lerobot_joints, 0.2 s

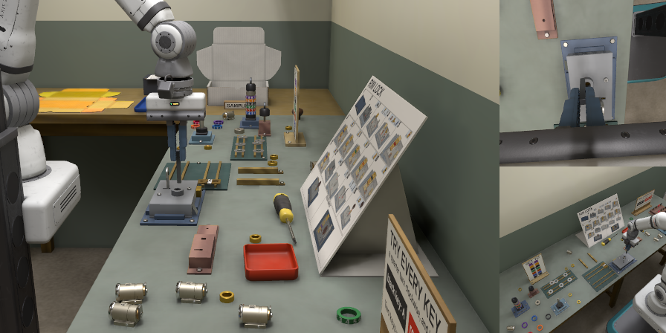R joints 109 12 124 0 44 72, -71 -385 128, 0 0 -100, 2 100 0, 7. Torso joints 438. Base. Camera -1219 -508 452, 96 -2 -29, -2 -100 0
{"j1.pos": 108.8, "j2.pos": 12.2, "j3.pos": 123.8, "j4.pos": -0.2, "j5.pos": 43.8, "j6.pos": 72.2, "grip.pos": 6, "t1.pos": 438.4, "forward.pos": 0.0, "left.pos": 0.0, "turn_left.pos": 0.0}

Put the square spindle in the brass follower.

{"j1.pos": 106.8, "j2.pos": 12.1, "j3.pos": 125.9, "j4.pos": 0.3, "j5.pos": 42.0, "j6.pos": 73.9, "grip.pos": 0, "t1.pos": 438.4, "forward.pos": 0.0, "left.pos": 0.0, "turn_left.pos": 0.0}
